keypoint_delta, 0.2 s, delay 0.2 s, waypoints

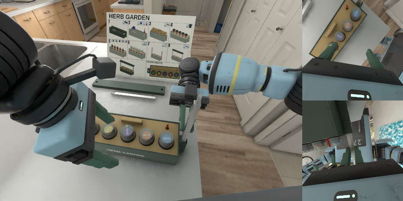R 97 308 189, -19 22 -96, 98 0 -19, 13. L -87 249 125, 34 94 9, 26 0 -96, 90. Base. Head -6 47. Camera 1342, 0 73 68, 100 0 0

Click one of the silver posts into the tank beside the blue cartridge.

R499509498513503498487503503 L500500501 B500500500
